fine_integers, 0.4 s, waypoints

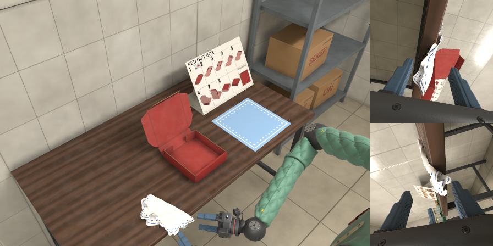R 602 101 15, 84 53 -11, -12 -3 -99, 63. L 611 205 -3, 97 -24 0, 0 0 100, 57. Base. Camera 128 654 1214, 53 -52 -68, -70 -71 0
60207,10119,1481,-15050,8708,-7263,6293,61093,20481,-266,13158,10254,10299,5691,0,0,0

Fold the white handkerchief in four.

60893,10551,-86,-14299,7979,-7836,6293,61669,20355,-303,13156,10256,10300,5691,-80,53,1
